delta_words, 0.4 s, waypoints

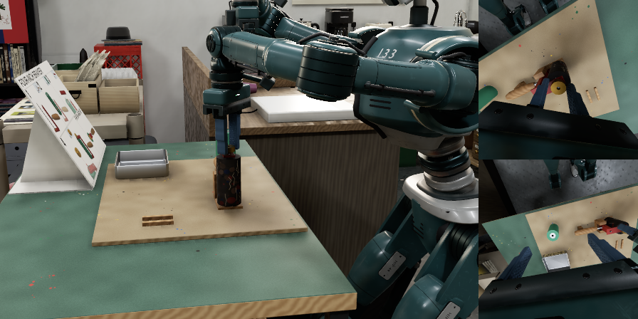R 13 135 1423, 0 100 0, 15 0 -99, 110. L -25 288 1179, 1 100 1, -51 1 -86, 36. Base. Camera 427, 0 26 97, 100 1 0

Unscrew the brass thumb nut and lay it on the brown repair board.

L away 1 cw 6 B500500500
